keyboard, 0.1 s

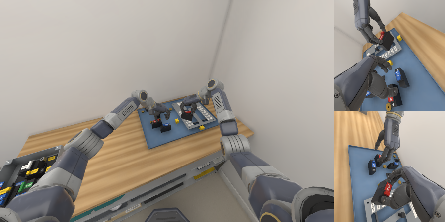R 136 503 529, 0 100 -1, -93 0 36, 38, tips 15 19 124, 24 72 125, 6 72 125, -10 42 57, -22 41 52. L -31 540 498, 0 100 -1, -91 0 -42, 53, tips 15 -13 125, 24 -80 126, 6 -81 126, -10 -41 66, -21 -39 59. Base. Head -3 43. Camera 672, 0 68 73, 100 0 0

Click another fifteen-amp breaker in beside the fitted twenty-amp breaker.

R> d8 w4 e2 x15 thumb 0 -1 0 little 0 1 -1 L> d7 w2 e2 x1
